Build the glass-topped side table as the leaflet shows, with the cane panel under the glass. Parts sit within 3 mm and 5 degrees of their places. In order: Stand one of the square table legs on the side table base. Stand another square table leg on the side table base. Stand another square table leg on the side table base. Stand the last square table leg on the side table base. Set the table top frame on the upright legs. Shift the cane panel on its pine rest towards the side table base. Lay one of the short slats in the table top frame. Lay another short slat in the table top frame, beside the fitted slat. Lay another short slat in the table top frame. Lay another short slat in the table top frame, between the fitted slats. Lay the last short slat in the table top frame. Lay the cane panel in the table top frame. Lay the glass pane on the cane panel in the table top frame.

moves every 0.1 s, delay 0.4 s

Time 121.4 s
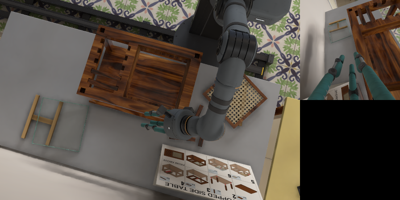C581 R502767271437577512482470594035e557680313

R542536482516476496500
R541539485515477496500
R540541488515478497500
R537543493514480497500
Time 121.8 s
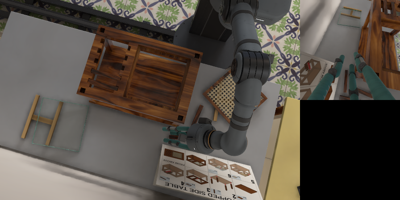C581 R519778260437577510452451572035e569690303

R534545498512482497500
R527542502509485497500
R518535506507489498500
R509523507505493498500
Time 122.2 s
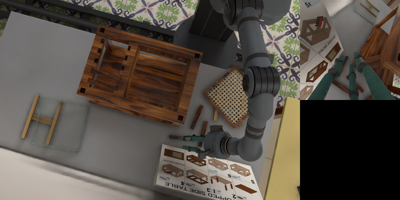C581 R537795254438578508430440538035e581702296

R504510503
hold
hold
hold
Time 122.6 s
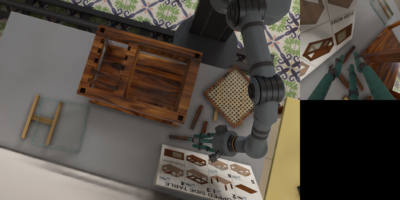C581 R550814255438578506422438509035e589714293

hold
R493509501
R487517503
R483521503
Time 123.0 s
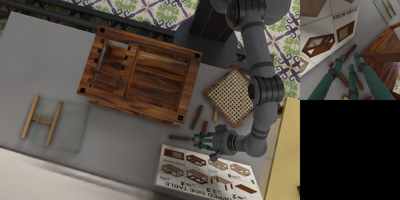C581 R550816256439579506421439508035e590715293

R484521503500501501500
R485519503
R488516501
R489514501
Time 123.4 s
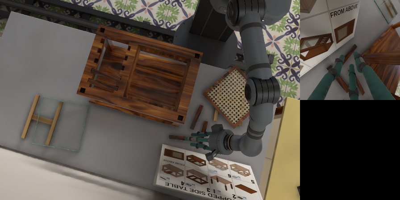C581 R547820256439579506421439508035e588718292

R490513501
R493510501
R495507500
hold
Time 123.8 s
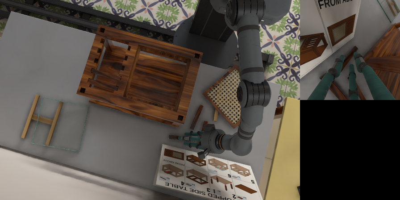C581 R540828257438579507422438508035e584726292

hold
hold
R499501500500500500465
hold
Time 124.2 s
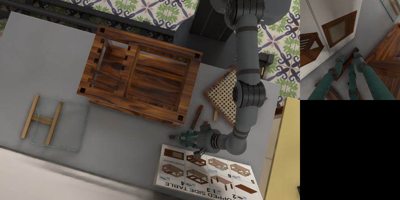C581 R538832258439579507422438509035e581730292

hold
hold
hold
hold
hold
